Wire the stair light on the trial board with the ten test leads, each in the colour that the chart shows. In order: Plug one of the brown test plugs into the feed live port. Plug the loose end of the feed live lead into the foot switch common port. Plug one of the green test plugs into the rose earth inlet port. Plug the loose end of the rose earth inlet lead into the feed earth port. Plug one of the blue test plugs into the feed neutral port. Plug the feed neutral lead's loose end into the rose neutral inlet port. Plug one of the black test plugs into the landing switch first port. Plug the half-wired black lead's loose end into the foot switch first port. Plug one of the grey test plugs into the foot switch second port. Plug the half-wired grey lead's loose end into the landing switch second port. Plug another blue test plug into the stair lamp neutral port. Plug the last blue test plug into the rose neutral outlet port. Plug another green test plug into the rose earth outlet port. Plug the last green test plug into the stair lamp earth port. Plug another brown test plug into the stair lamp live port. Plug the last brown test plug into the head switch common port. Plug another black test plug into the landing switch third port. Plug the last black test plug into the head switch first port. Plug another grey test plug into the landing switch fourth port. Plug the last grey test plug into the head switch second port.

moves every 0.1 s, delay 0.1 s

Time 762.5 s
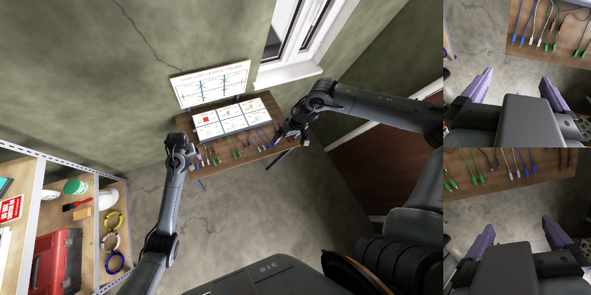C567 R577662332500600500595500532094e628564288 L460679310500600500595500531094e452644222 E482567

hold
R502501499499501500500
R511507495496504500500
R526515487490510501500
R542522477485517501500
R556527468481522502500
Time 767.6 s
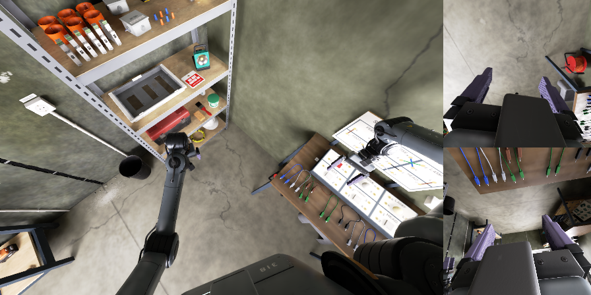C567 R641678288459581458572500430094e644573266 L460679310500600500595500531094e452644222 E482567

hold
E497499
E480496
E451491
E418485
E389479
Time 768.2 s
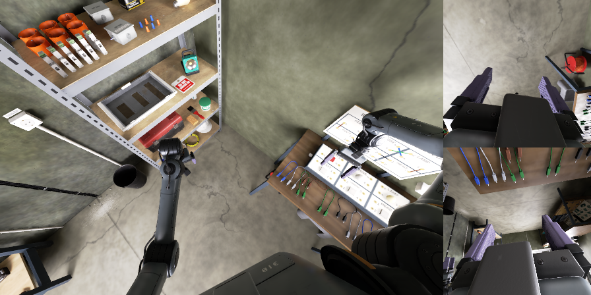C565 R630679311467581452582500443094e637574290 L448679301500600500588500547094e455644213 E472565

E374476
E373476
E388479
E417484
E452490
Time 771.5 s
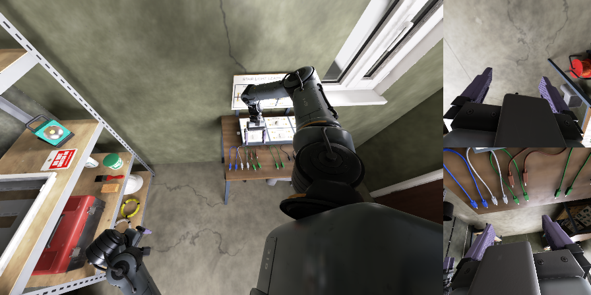C557 R550682375506581442599500511094e568577363 L418682248500600500536500593094e480647186 E431557

R499521500500500500460
R500522501500500500460
R500523502500500500460
R499522502500500500467
R499519502
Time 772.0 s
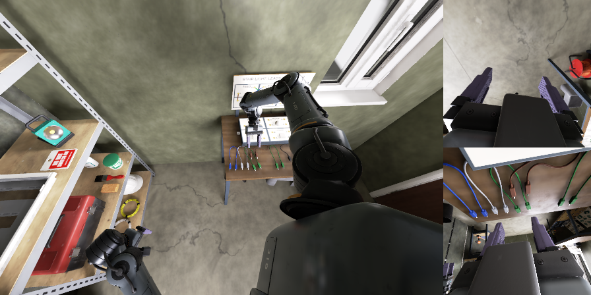C557 R550693375506581441599500511053e559584363 L418682248500600500536500593094e480647186 E431557

R499515501
R500509501
hold
hold
hold
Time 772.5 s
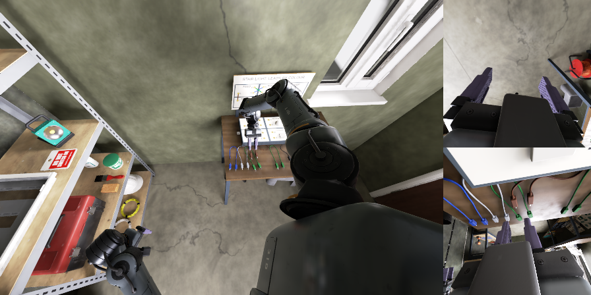C557 R550699376506581441599500511028e557587362 L418682248500600500536500593094e480647186 E431557

R500511496501500500500
R500523492
R500527492
R499525497
R500520501501500500500e492512496
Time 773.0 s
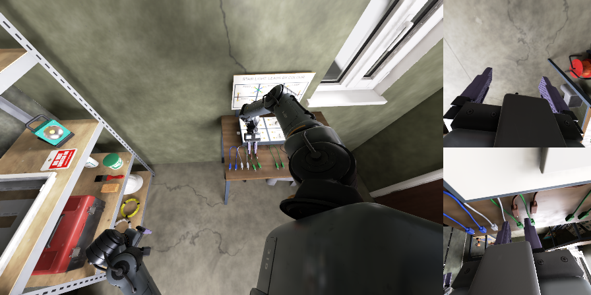C557 R550709373506581442599500511028e554594361 L418682248500600500536500593094e480647186 E431557

R500514501
R500507501
R500503500
hold
R501501500500500500472
hold
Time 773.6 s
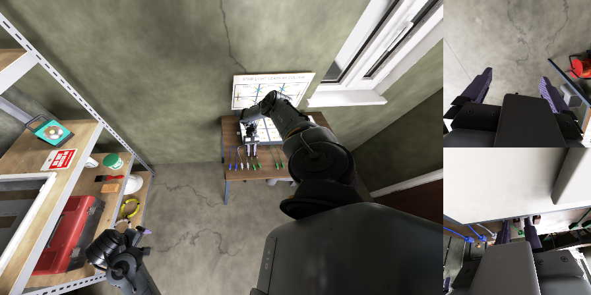C557 R550713373506581442599500511028e552596360 L418682248500600500536500593094e480647186 E431557

hold
hold
hold
hold
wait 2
R500488499501500500500
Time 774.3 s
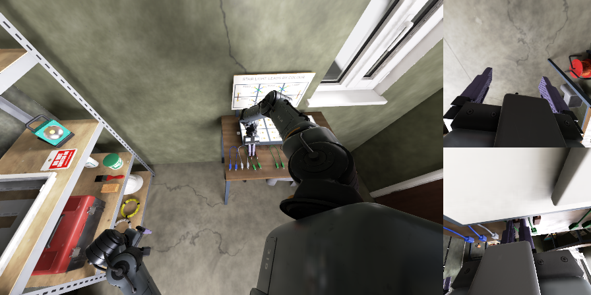C557 R550713374506581442599500511012e552596360 L418682248500600500536500593094e480647186 E431557

R500475499502499501500
R498467502504498506500
R496466501507497511500
R494468500511498517500
R493471500514500522500
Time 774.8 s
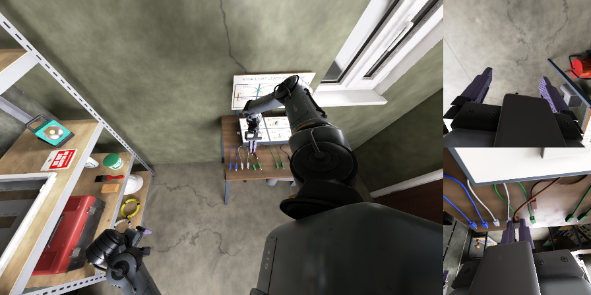C557 R548697374495588453598514515012e574577361 L418682248500600500536500593094e480647186 E431557

R492472500515500523500
R491473499516499523500e556471473
R490472499518497521500
R491472499520494518500
R492471501520488512500
